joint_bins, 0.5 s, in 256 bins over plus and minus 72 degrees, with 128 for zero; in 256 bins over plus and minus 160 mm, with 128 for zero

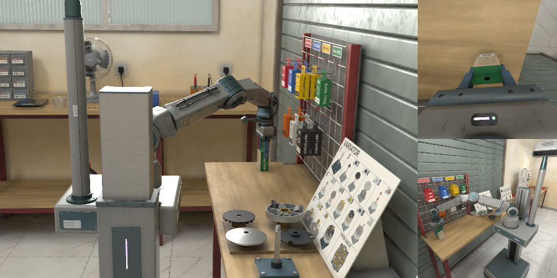R joints 55 70 41 49 -40 72 -124, 593 -447 70, 0 0 -100, 98 18 0, 53. Torso joints 537. Base. Camera -1588 -234 674, 97 1 -24, 1 -100 1

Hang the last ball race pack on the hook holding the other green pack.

131 112 127 139 133 131 143 118 128 128 128 128
